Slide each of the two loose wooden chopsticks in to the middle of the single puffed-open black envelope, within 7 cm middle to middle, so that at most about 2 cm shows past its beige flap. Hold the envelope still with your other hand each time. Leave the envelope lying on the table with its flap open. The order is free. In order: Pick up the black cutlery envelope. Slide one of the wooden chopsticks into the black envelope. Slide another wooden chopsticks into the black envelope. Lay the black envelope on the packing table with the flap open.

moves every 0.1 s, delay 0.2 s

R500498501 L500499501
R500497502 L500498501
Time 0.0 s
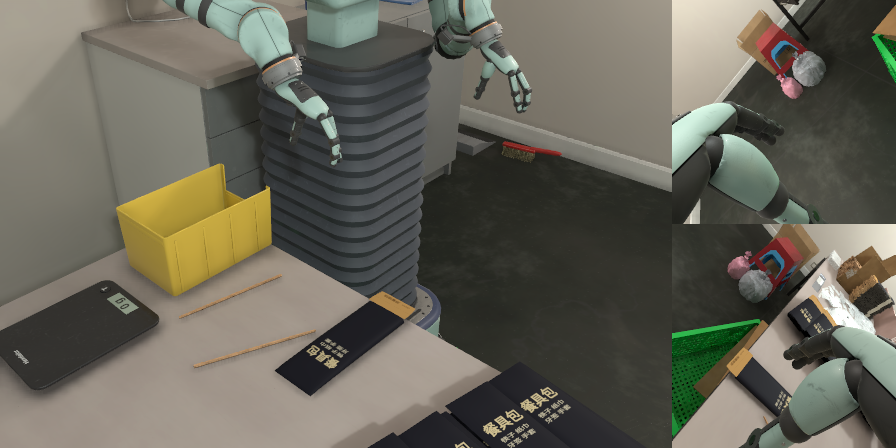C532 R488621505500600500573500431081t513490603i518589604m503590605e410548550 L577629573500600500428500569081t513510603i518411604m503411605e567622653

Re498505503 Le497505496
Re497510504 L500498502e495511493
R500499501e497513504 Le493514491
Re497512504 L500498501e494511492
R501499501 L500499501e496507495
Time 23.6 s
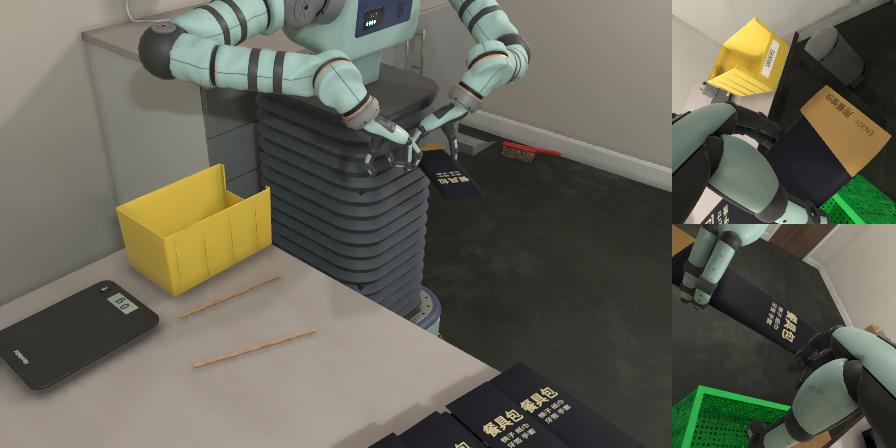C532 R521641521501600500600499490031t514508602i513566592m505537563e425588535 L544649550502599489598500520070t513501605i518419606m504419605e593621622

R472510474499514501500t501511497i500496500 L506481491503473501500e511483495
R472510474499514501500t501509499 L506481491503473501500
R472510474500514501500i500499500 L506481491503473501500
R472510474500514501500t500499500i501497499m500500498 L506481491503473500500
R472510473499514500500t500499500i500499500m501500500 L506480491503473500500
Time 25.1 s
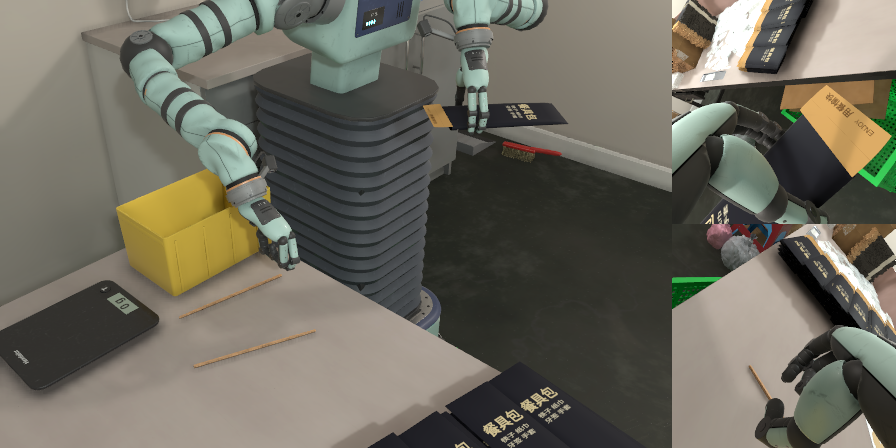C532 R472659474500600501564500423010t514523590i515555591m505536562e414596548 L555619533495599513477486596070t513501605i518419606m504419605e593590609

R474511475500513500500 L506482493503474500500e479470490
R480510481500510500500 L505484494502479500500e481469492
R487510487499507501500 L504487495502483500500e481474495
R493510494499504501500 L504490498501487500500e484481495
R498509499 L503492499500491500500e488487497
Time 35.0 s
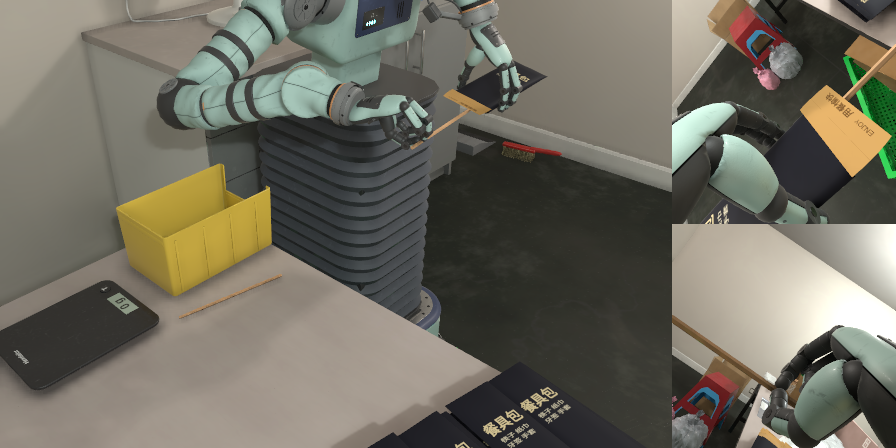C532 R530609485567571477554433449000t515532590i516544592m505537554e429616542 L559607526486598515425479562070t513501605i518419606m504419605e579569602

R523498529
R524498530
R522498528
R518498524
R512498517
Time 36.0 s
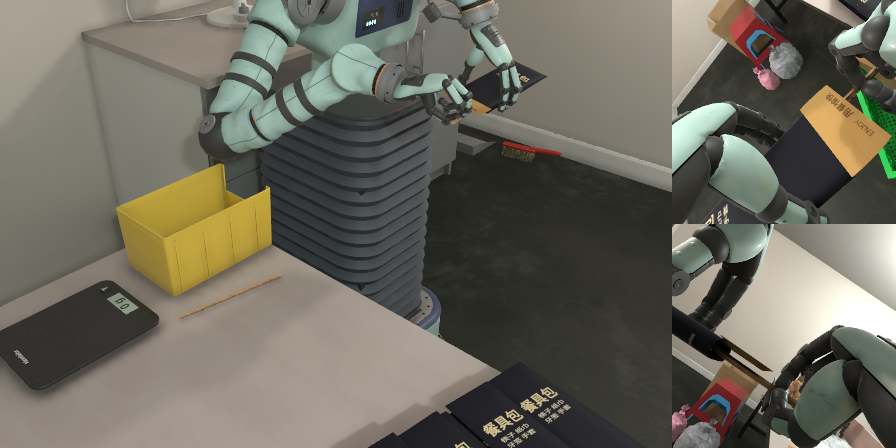C532 R548609506567571477554433449000t515532590i516544592m505537554e445632543 L559607526486598515425479562070t513501605i518419606m504419605e579569602

Ri500496497
hold
R500499502
hold
hold
hold
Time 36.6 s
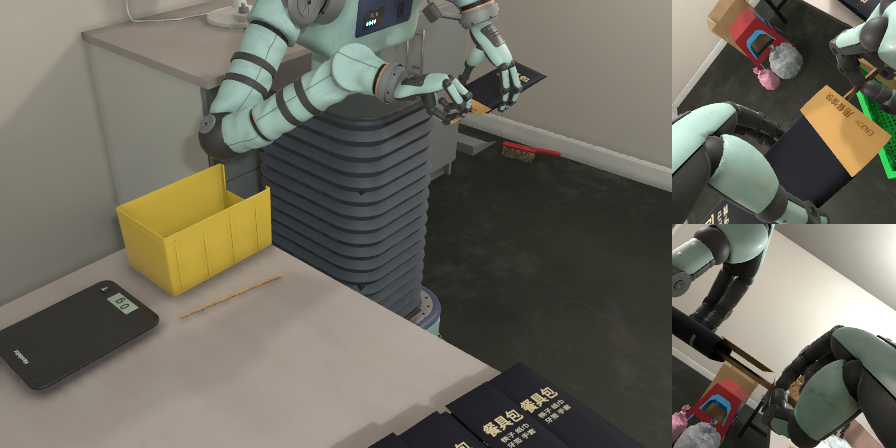C532 R548609506567571477554433449000t515531590i516544591m505537554e445632543 L559607526486598515425479562070t513501605i518419606m504419605e579569602

Rt500501500i500498499
Rt499500500i500499500
Rt500499500i500501500
Rt500498500i500502500
Rt501497500i500503500
Rt500496500i499505500m500500501
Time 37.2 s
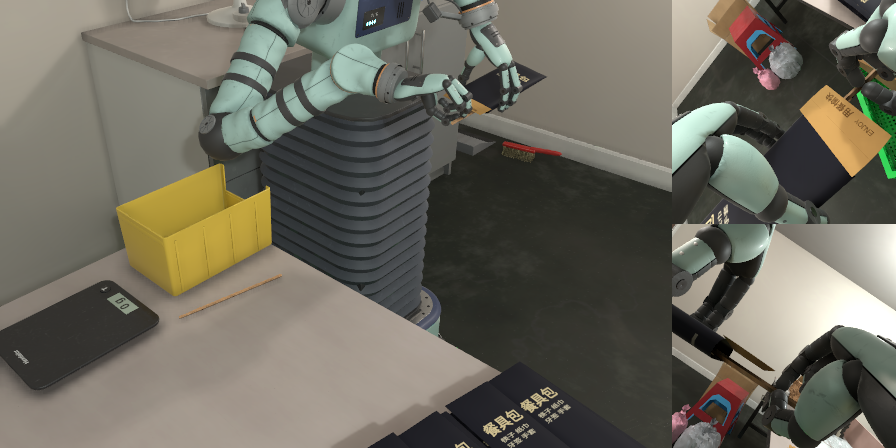C532 R548609506567571477554433449000t514531591i516544592m505537554e445632543 L559607526486598515425479562070t513501605i518419606m504419605e579569602

Rt500492501i499510500m500500502 Li499504500m500502500
Rt500494500m500499506
Rt500497500
Rm500499506
R499498499
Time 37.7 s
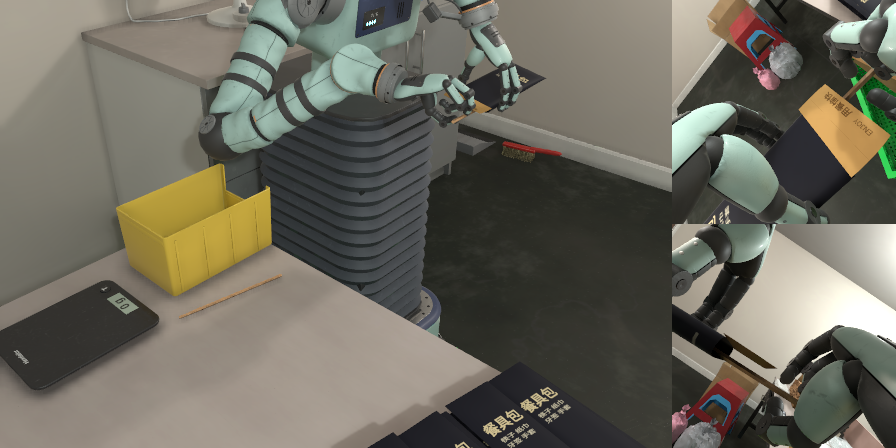C532 R548609506567571477554433449009t515523591i515554592m505537558e445632543 L559607526486598515425479562069t513502605i517420605m504419605e579569602

R495498495m500500502
R491498492
R489499488
R488499487
R489498489
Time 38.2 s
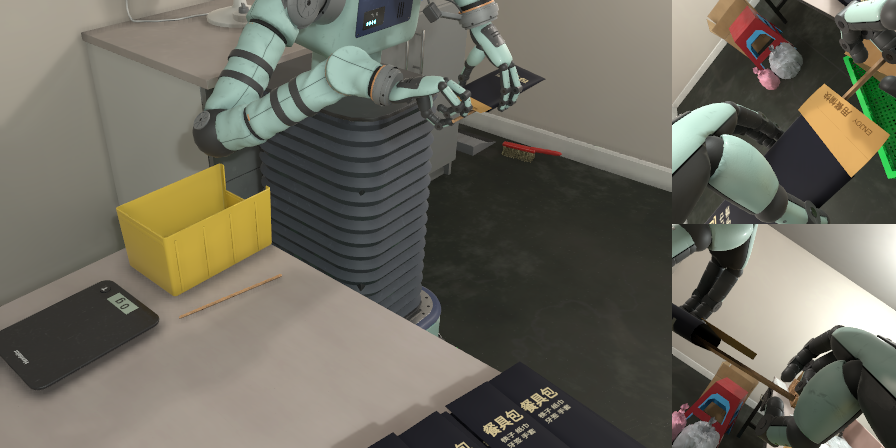C532 R545609503567571477554433449009t515524591i515555592m505536562e442630543 L559607526486598515425479562069t513502605i517420605m503420605e579569602

R495496490
R505493491
R509492493
R506495499
R504497505
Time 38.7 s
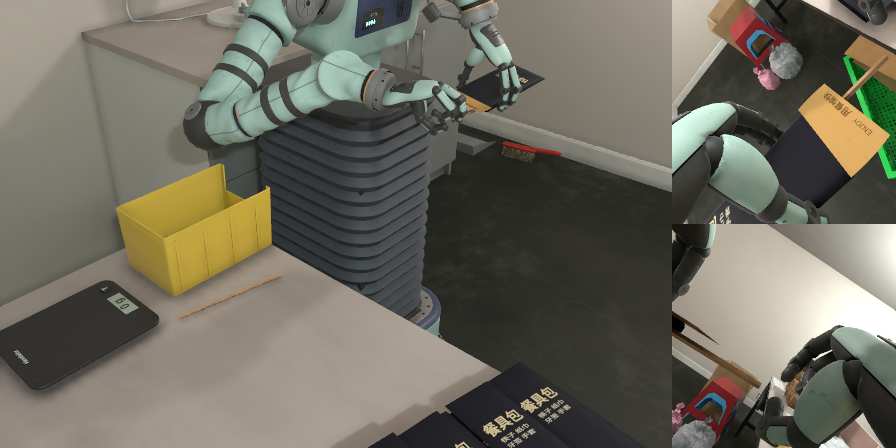C532 R543608496567571477554433449009t515524591i515555592m505536562e439625541 L559607526486598515425479562069t513502605i517420605m503420605e579569602

R505498509
R507498512
R511498514
R512498515
R511498514
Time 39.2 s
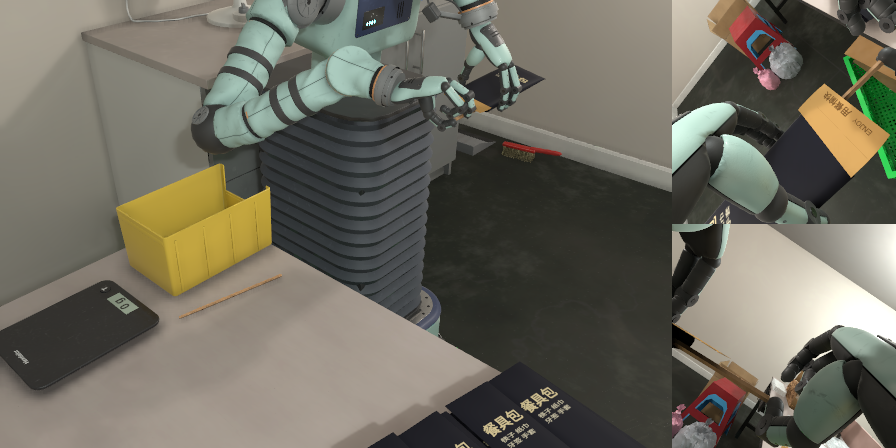C532 R546608498567571477554433449009t515524591i515555592m505536562e443627540 L559607526486598515425479562069t513502605i517420605m503420605e579569602

R508498512
R505498509
hold
R500498501
R497498497
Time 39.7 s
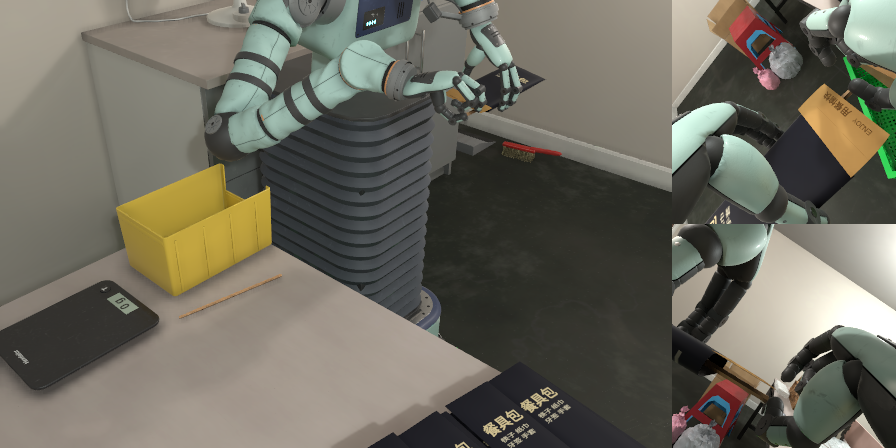C532 R552608504567571477554433449009t515524591i515555592m505536562e448630540 L559607526486598515425479562069t513502605i517420605m503420605e579569602

R493498494
R492498492e493497501 Lt499496500i501503501
R492499492
R494499495
R497498499 Lt500495500m500502500
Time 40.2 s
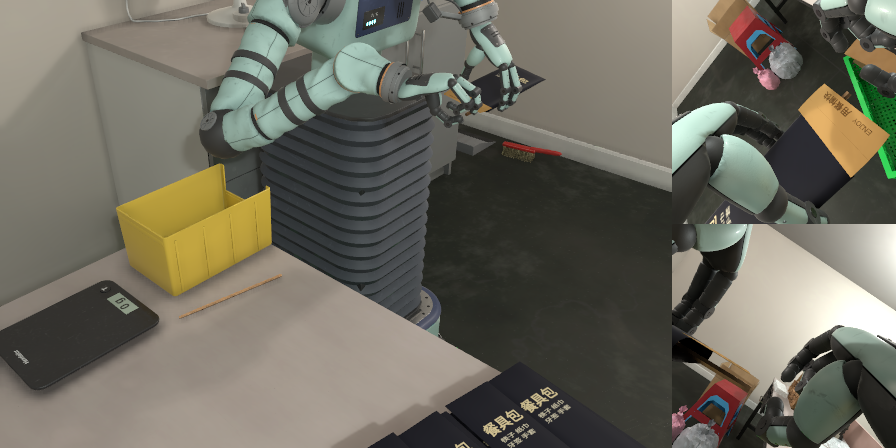C532 R549607501567571477554433449009t515524591i515555592m505536562e446629540 L559607526486598515425479562069t513502605i518420605m504420605e579569602

hold
hold
hold
R492501496501500501500
R482505492501501503500
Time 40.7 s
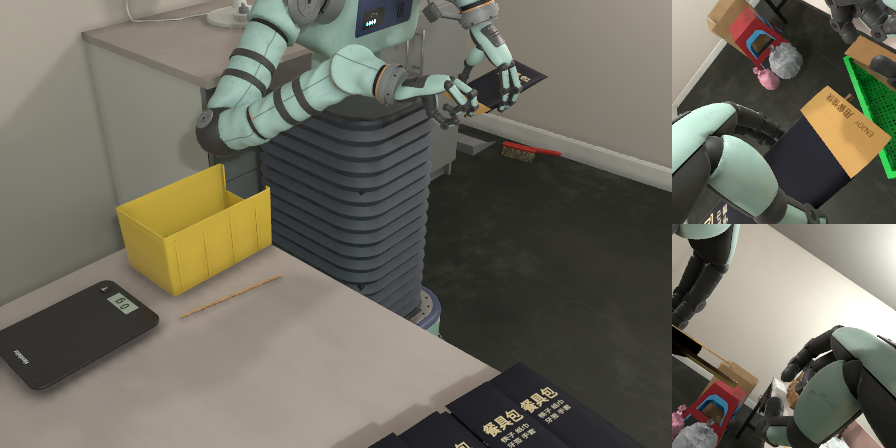C532 R548608500567571477554433449009t515524591i515555592m505536562e444628540 L559607526486598515425479562069t512501604i518420606m504420605e579569602

R471514492502503505500
R463522494504503508500 Lt501495501i499504500
R456528496506504510500
R452531497506505512500
R451532496506505513500
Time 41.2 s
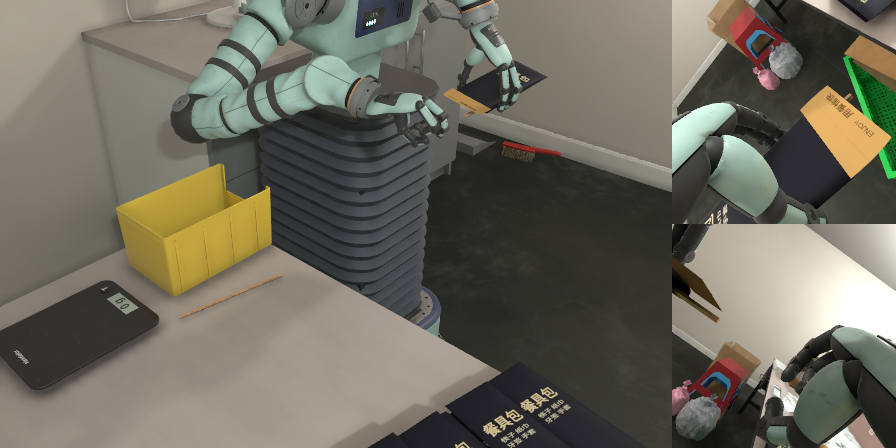C532 R533616496559578479558441444009t515524591i515555592m505536562e433623544 L559607526486598515425479562069t512501604i518420606m504420605e579569602

R451533496506505513500e472483521
R451534496506505513500e476486521
R450534496506505512500
R451533496507505512500
R451533495507505513500
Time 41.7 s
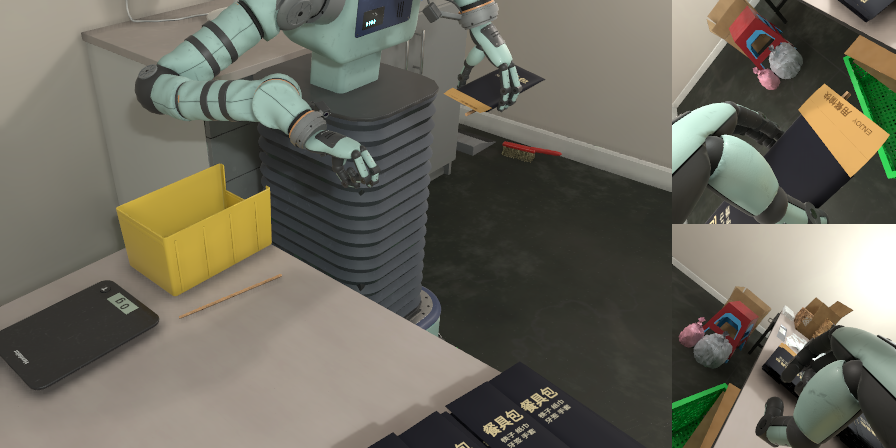C532 R505636493538591484563462433009t515524591i515555592m505536562e415614556 L559607526486598515425479562069t513501604i517421605m503420605e579569602

R451534495506505513500
R452535495505505512500
R453535495505505511500
R455535494505505511500
R463529496505504510500e500501501
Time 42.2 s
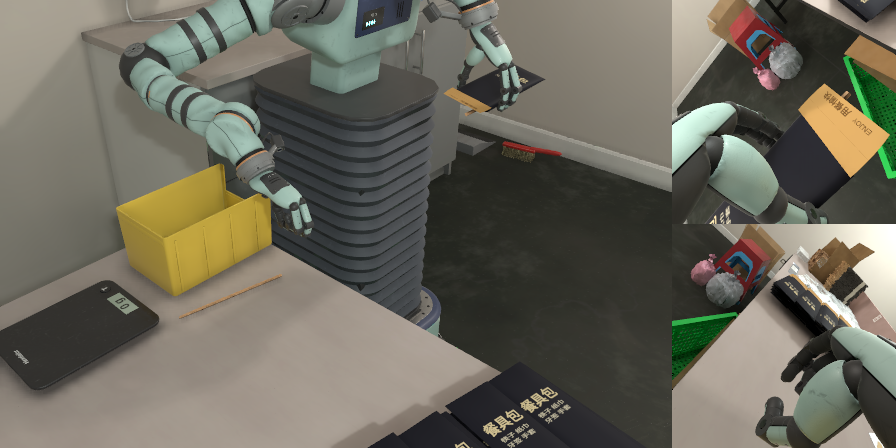C532 R478656490515599493563485424009t515524591i515555592m505536562e407606564 L559607526486598515425479562069t513501604i517421605m503420605e579569602

R472521497504503508500
R480515498502502505500
R486510499501501504500
R492505500
hold
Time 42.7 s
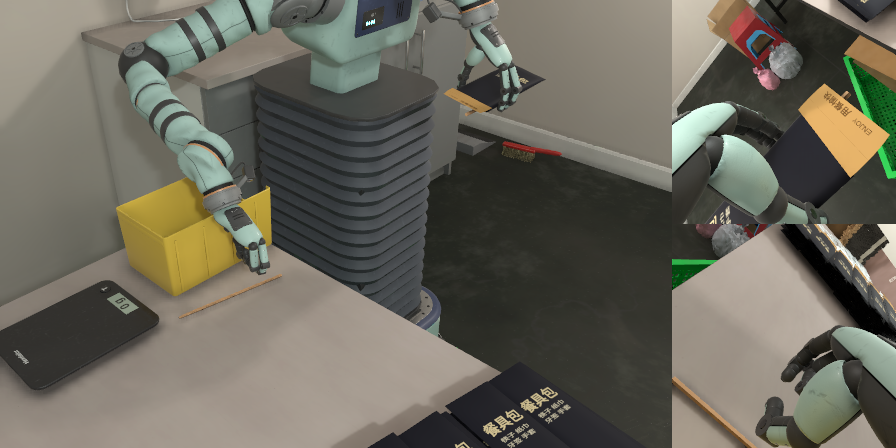C532 R460670488502600500559499420009t515524591i515555592m505536562e407606565 L559607526486598515425479562069t513501604i517421605m503420605e579569602

hold
hold
hold
R499495501500505501500
R498492502500510502500
R497490502500515503500
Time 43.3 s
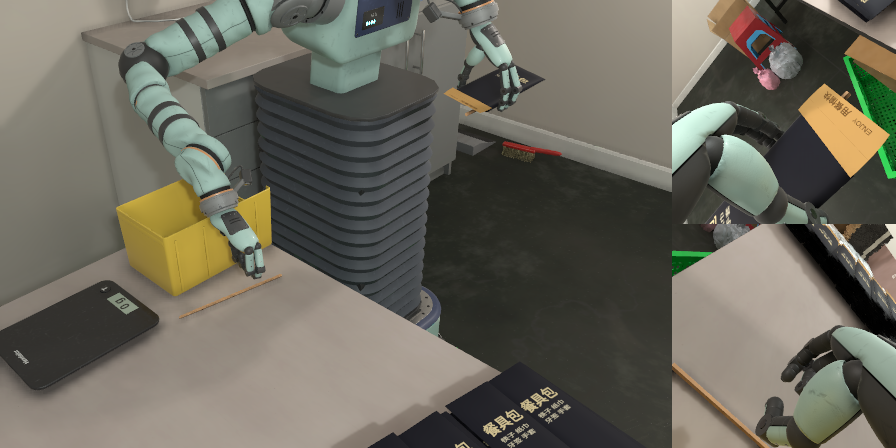C532 R459671487500600500559500419009t515524591i515555592m505536562e407606565 L559607526486598515425479562069t513501604i517421605m503420605e579569602

R497487502499519504500
R496484502499522505500
R495483502499524506500
R495484501499526506500
R495486501499526506500e508509491
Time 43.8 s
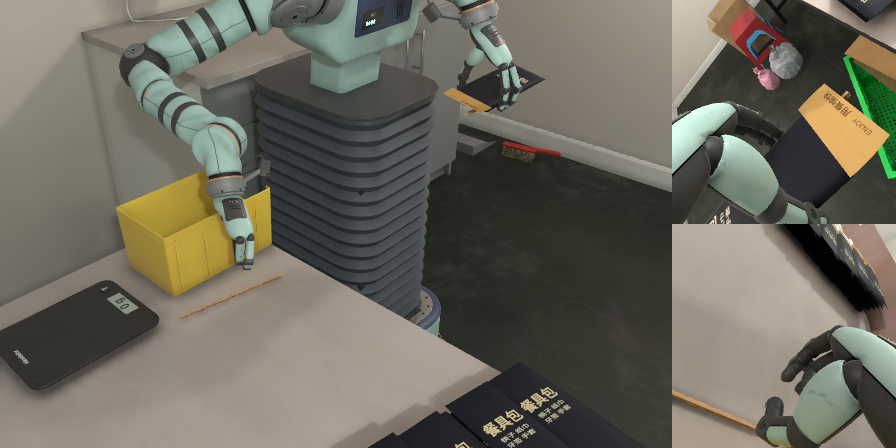C532 R457665488493600501528503404009t515524591i515555592m505536562e407607567 L559607526486598515425479562069t513501604i517421605m503420605e579569602

R495491501498526506500
R494498502498526506500
R494507502499526506500
R494515501499526506500
R494522502499526506500
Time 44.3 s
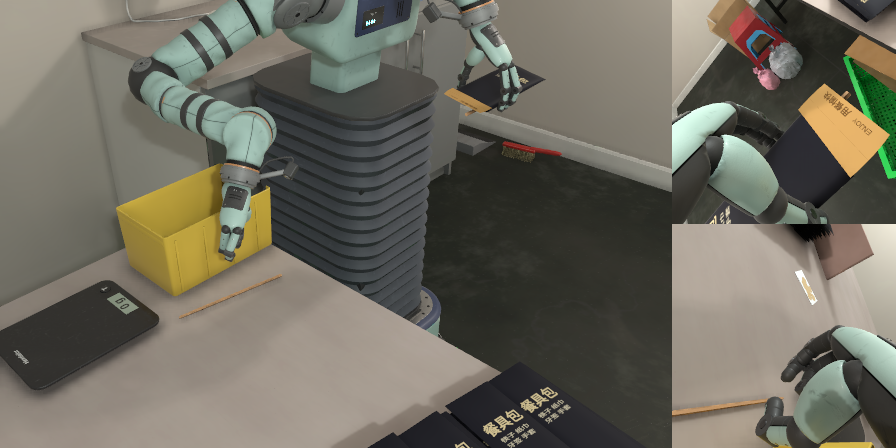C532 R454661488484599504484501401009t515524591i515555592m505536562e411612563 L559607526486598515425479562069t513501604i517421605m503420605e579569602

R494526503499525505500
R494526505499519504500
R493524508500512503500e511514501
R494519508500506502500e504506502
R496514507
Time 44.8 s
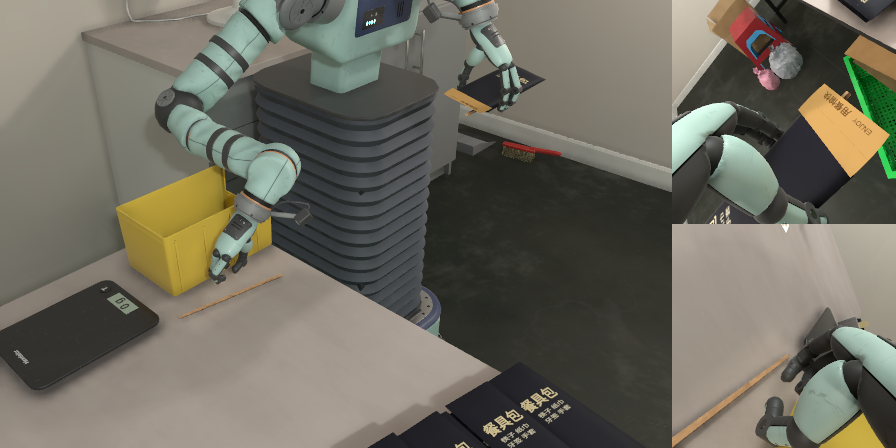C532 R450675489477597512441496420009t515524591i515555592m505536562e422626559 L559607526486598515425479562069t513501604i517421605m503420605e579569602

R498510505
R499508502
R500505501
R500503501
R502501499
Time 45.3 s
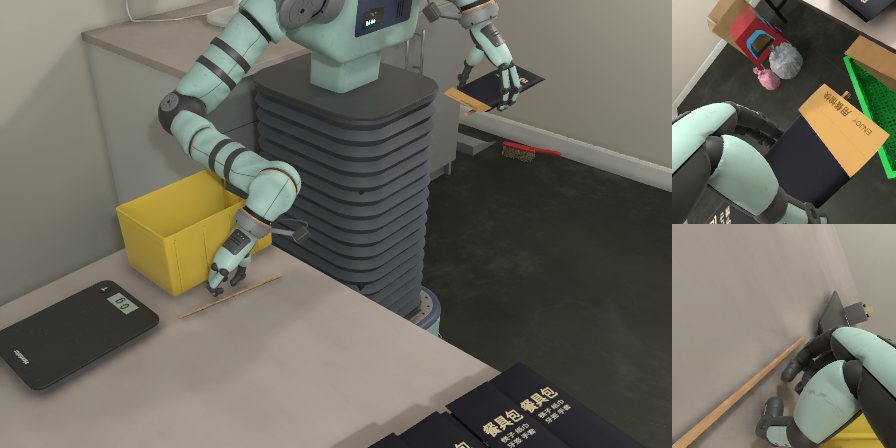C532 R448683492476596513438495422009t515524591i515555592m505536562e423628560 L559607526486598515425479562069t513501604i517421605m503420605e579569602

R504499496
R506498492
R508498489t500499500
R510499488
R510498488 Li501503501m499502500
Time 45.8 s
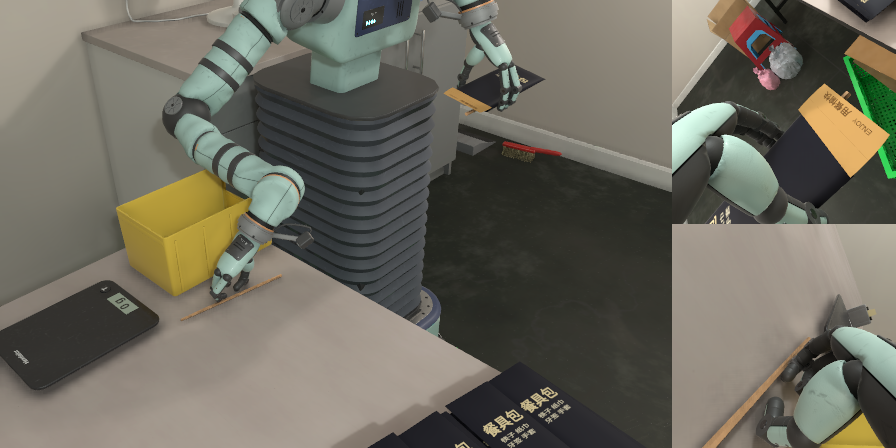C532 R450683489477596513438495422009t514524590i515555592m505536562e425629558 L559607526486598515425479562069t513501604i517421605m503420605e579569602

R509498489
R509498489
R509498489
R509498488
R510498488e511498487
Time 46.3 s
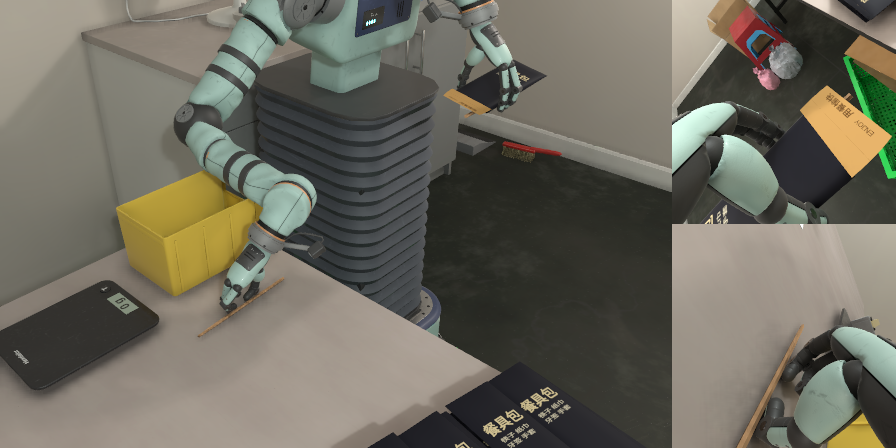C532 R455683482476596513438495422010t514523590i515555592m505536562e432630552 L559607526486598515425479562069t513501604i518420606m503420605e579569602

R510498489
R509498490
R508498490
R507498492
R505497495
